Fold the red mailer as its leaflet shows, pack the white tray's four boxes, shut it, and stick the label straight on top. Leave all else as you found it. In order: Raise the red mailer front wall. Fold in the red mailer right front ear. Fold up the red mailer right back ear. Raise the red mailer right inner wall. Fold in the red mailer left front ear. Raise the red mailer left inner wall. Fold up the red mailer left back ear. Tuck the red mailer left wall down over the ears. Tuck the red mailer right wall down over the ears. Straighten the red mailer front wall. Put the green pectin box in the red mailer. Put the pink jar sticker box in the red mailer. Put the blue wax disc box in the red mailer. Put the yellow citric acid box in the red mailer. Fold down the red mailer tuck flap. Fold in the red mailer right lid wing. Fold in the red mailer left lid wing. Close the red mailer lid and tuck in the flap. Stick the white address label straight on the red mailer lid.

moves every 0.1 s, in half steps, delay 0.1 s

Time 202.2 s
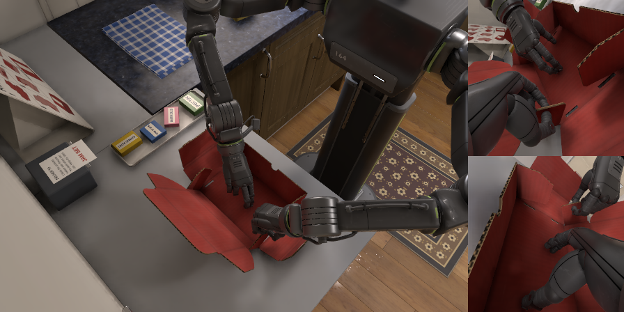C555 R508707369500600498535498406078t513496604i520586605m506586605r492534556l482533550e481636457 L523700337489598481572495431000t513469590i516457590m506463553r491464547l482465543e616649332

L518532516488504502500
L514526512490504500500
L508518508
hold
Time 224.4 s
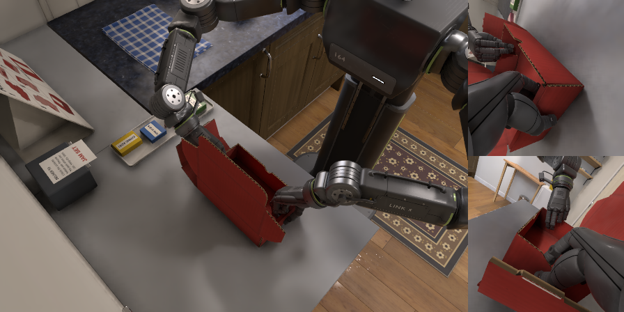C555 R494695384530595493565474428005t513528604i520546607m508546604r491536547l482535543e478647474 L532703347479590461573488433005t512469603i519451604m505451603r491464547l481465543e629653332

R483394530476518512500t500487500i501518498m499514501r500497503l500499503
R467400543470522507500t499482500i499521496m499517501r500498505
R453418555468522501500t499485500i499516499m498515500r500499503l500498504 L502504500
R437448569468520491500t500493500i499507500r500500502
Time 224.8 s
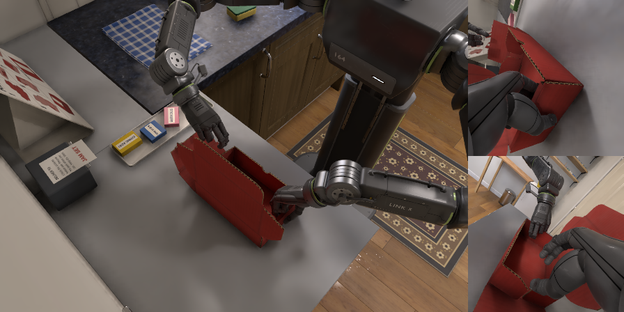C555 R489678390522594475558466426041t512512604i520568604m507564605r492534552l482533546e478641489 L532703347479590461573488433005t512469603i519451604m505451603r491463547l481465543e629653331

R428476575472516485500i500501501m499504500r500500502l501499503e518514588
R437496567478512486500e517514566
R453502549484508490500r500500502e511508540
R473504527r500500502l500500501
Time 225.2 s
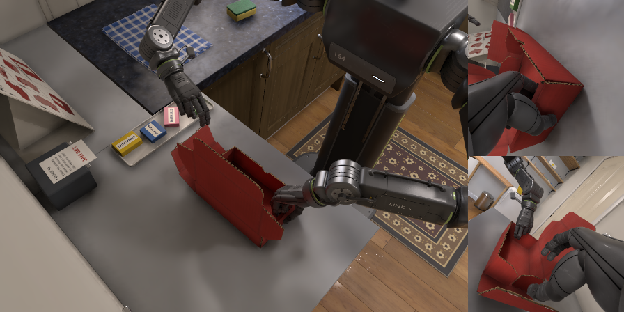C555 R479675401526588460549452427046t513510604i520569605m506569605r492534554l482532549e481643502 L532703347479590461573488433005t512469603i519451604m505451603r491463547l481465543e629653332

R490502512496502496500
hold
hold
hold
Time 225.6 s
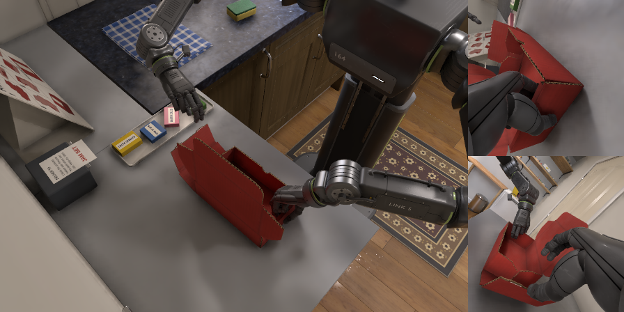C555 R477675402528586458547450428046t513510604i520569605m506569605r492534555l482532550e481644503 L532703347479590461573488433005t512469603i519451604m505451603r491463547l481465543e629653332

R494512506498498498500
R484530512494498496500
R468560523490496494500e504542494
R455584529486494492500e506564486
R461606525484494490500e510584476
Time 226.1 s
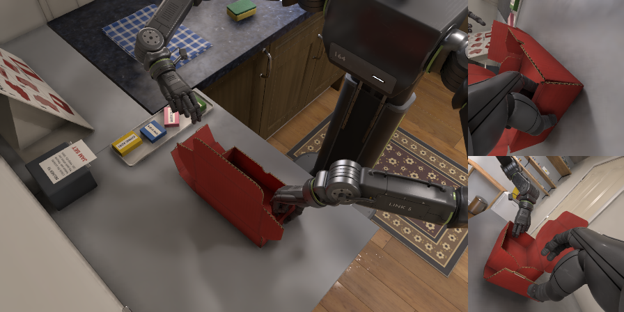C555 R474681404530584455547446431046t513510604i520569605m506569605r492534555l482532550e482649503 L532703347479590461573488433005t512469603i519451604m505451603r491463547l481465543e629653332

R482610510486494490500e515592468
R512582486e515578468
R537538467496496498500e513558474
R545494459500494500500e506534476
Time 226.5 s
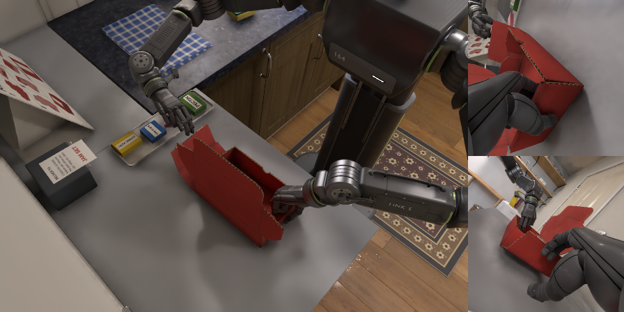C555 R471697405537579450546438436046t513510604i520569605m506569605r492534555l482532550e484662498 L532703347479590461573488433005t512469603i519451604m505452603r491463547l481465543e629653332

R547470459500490500500
R547462457500488500500
R551462451500488500500
R555472447500488500500
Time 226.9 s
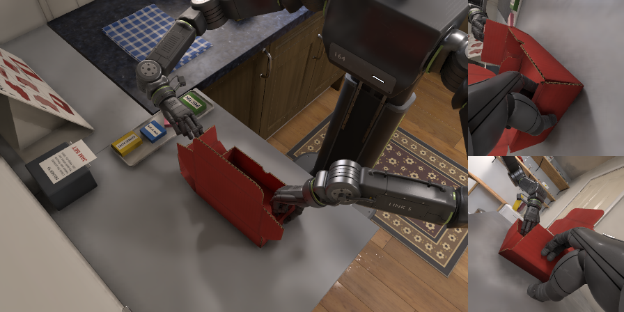C555 R479693398539579452550438439046t513510604i520569605m505568605r492534555l482532550e484664494 L532703347479590461573488433005t512469603i519451604m505452603r491463547l481465543e629653332

R557480447500490502500
R555490449502492510500
R553496453506496522500
R549504459509500532500
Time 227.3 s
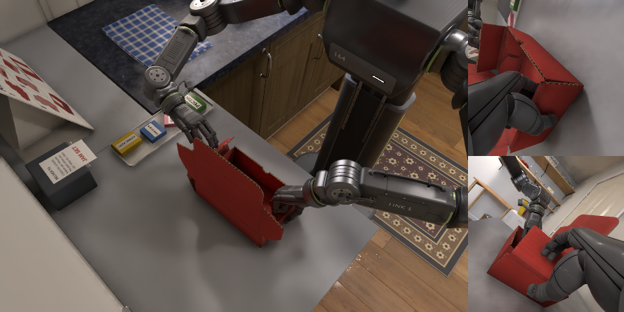C555 R487690390541579455554439442045t513510604i520568605m505568605r492534555l482532550e483665489 L532703347479590461573488433005t512469603i519451604m505452603r491463546l481465543e629653332

R547508463509504536500i501502501e488472482
R541510471507508538500 Lt501487495m499504499
R534512477505510540500
R528514485503510542500
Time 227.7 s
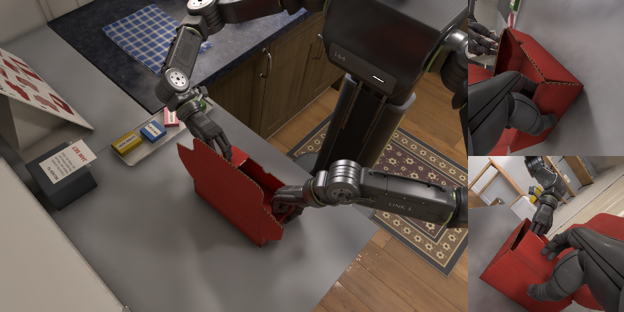C555 R494692383521589460564456437046t513510604i520570606m505568605r492534555l482532550e481660486 L532703347479590461573488433005t512469603i519451604m505451603r491463547l481465543e629653332

R522516490503510544500t500502500i500498500m500499500
R514516496503508544500t500504500i499499500m500498500
R510516500503508544500t500509499i499497499m500496499r500500498l500501499
R506516502503506544500l501500498
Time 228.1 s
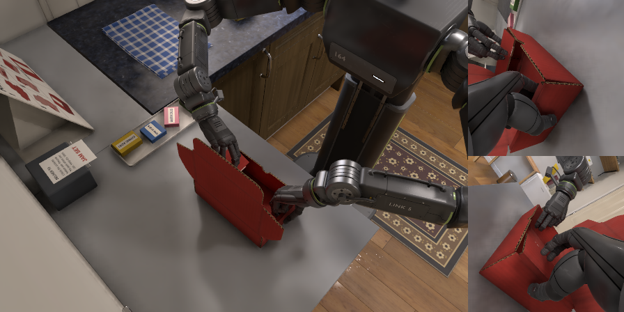C555 R497695381499592461569472433044t513511604i520569606m505567605r492534555l482532550e480656486 L532703347479590461573488433005t512469603i519451604m504451604r491463547l481465543e629653332

R504518502503504540500t500507500i500496500m500496500r500500497
R502518502503502536500i500496500m500497500l500500498
R500518502505500528500t501505500i500495500m500497500r500501498
R498516500508500516500t501506499i500495499m500497499l500501499
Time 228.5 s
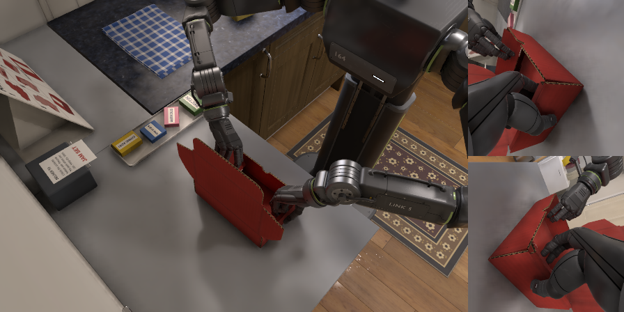C555 R497698382474589463572492431034t512518604i519566605m505562605r492534552l482533547e479653485 L532703347479590461573488433005t512469603i519451604m504451604r491463547l481465543e629653332

R496516500508500504500t501507499i500495500m500496500l500501499
R494512502500500492500t501508499i500496500m500496500r500500499
R494510504492500486500t501509499i500496500m500496500l500500499
R492508506486500482500t502511498i500495499m500496499r500501498l500500499 Lt500487495i499506497m500505498
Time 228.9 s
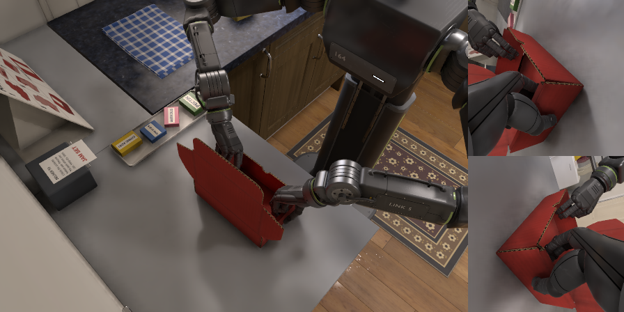C555 R496700382471589466572497431026t512521604i520561605m505559604r492534551l482534546e479654484 L532703347479590461573488433005t512469603i519451604m504451604r491463547l481465543e629653332

R492506508482500480500t502511497i500494499m500495498l500501498
R492504508478500478500t502511497i499494499m499494498
R492502508476500478500t503511497i499494499m499493498r500500499
R490504510480500478500t503511497i499493499m500492498r500500499
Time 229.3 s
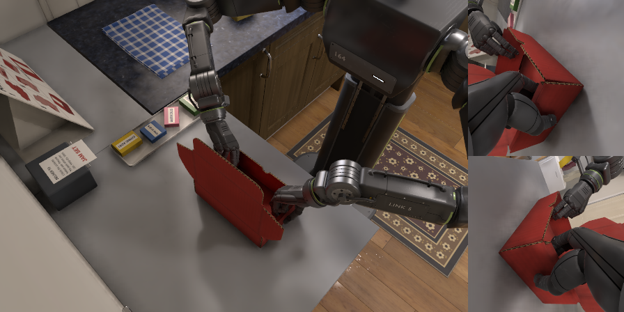C555 R495701383483588456571480432018t512527603i520559605m505557604r492535549l482535544e481657490 L532703347479590461573488433005t512469603i519451604m505452603r491463546l481465543e629653332

R488502510486500482500i499492498m500491497r500501498l500500499
R490502508492500488500i499491498m500489496
Rm499488495
hold
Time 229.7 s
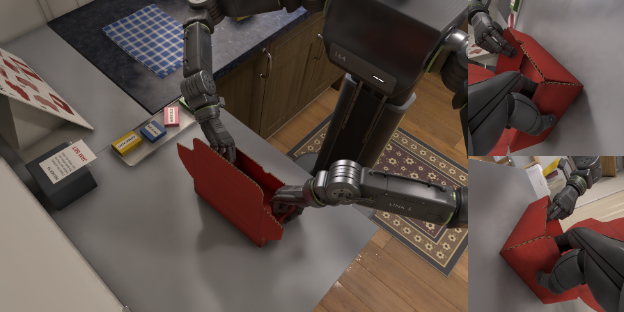C555 R494701383491586450569469434016t512530602i520559605m506558605r492536547l481535543e482660493 L532703347479590461573488433005t511469603i519451604m505451604r491463546l481465543e629653332

R496500504498502498500
hold
Rt504506499m499487495l500500499
hold
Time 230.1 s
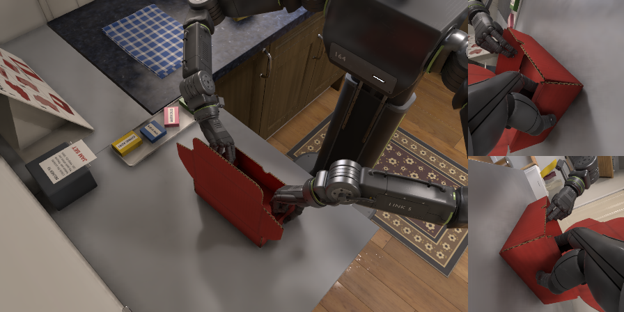C555 R494701383492586449568468435015t512530602i520559605m506558605r492536547l481535543e482660493 L532703347479590461573488433005t511469603i519451604m505451604r491463546l481465543e629653332

hold
R494508504e498496498
R494516504e500500498
R494522504502500502500e500502496
R496528504508500506500 Lt500488496i500507498m500506497
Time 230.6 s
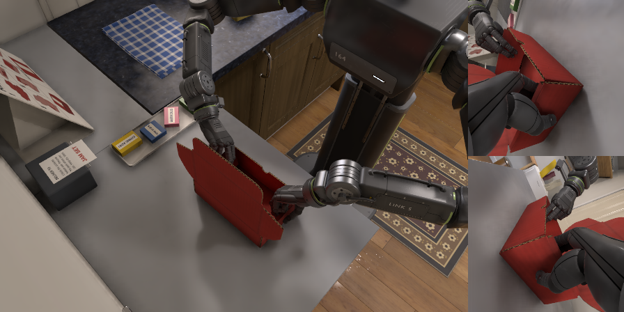C555 R494701384492585448568467435015t512531602i520559605m505558605r492537547l481535543e482659493 L532703347479590461573488433005t511468603i519450604m505451604r491463547l481465543e628653332

R496530502514500510500t502509497i499492498m500490497
R498530502520502514500
R498530500522502518500
R500532500524500520500
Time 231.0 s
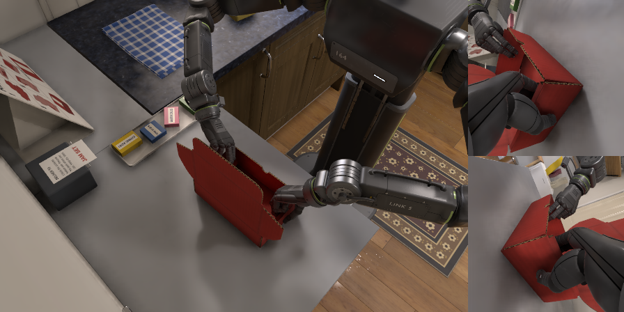C555 R493701384485587454570476433013t512532602i519558605m506558606r492537547l481535542e480656490 L532703348479590461573488433005t511468603i520450604m505451604r491463547l481465543e628653332

R500532500524500520500t502508497i499491498m499489496
R500530500526500519500t502509497
R500528498526502519500
R502524498524502518500i500497499m499494498
